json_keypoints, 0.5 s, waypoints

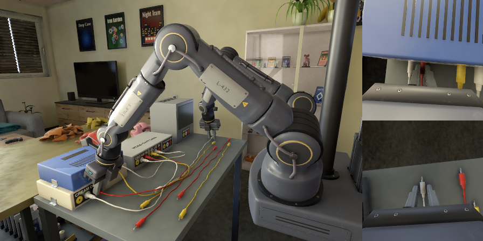R 486 -414 777, -1 -41 -91, -100 2 0, 21. L 612 317 793, 40 0 -91, 0 -100 0, 11. Base. Camera 66 745 1180, 46 -85 -24, -88 -47 -2
{"right": {"points": [487.2, -364.6, 886.2, 506.9, -414.0, 776.7, 466.0, -413.1, 776.5]}, "left": {"points": [563.8, 317.1, 903.2, 612.3, 302.2, 793.4, 612.3, 332.7, 793.5]}, "base": [0.0, 0.0, 0.000]}

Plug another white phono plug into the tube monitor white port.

{"right": {"points": [486.8, -364.8, 885.1, 496.1, -413.9, 775.6, 476.1, -413.5, 775.5]}, "left": {"points": [562.9, 316.9, 904.0, 611.3, 306.8, 794.2, 611.3, 326.8, 794.2]}, "base": [0.2, 0.0, 0.000]}
